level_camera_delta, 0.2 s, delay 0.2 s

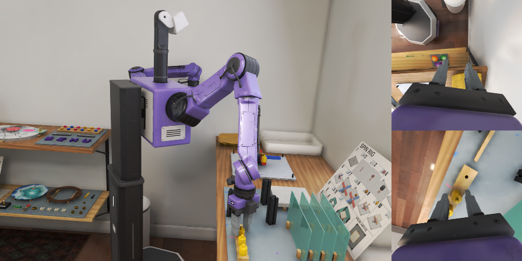R 177 619 967, 0 100 0, 82 0 57, 39. L -1 435 1941, 0 100 0, 31 0 95, 40. Base. Camera 666, 1 29 96, 100 -5 0

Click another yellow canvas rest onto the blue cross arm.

R500511500500500499500 L500500500500500500500 B500500500
